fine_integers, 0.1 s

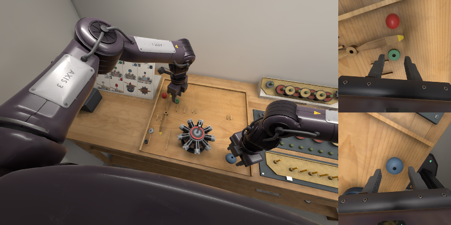R 345 -206 56, 0 0 -100, -86 -50 -1, 57. L 593 82 46, 0 0 -100, 94 -34 0, 41. Base. Head 13 58. Camera 124 14 650, 52 12 -85, 23 -97 0
34479,-20550,5639,-27211,15617,-48,5652,59278,8221,4617,25735,17994,-86,4147,0,0,0,2280,10077

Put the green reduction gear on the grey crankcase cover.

34553,-20489,5694,-27222,15616,-30,5651,59428,8199,4541,25690,18037,36,4147,-1,12,0,2274,10076
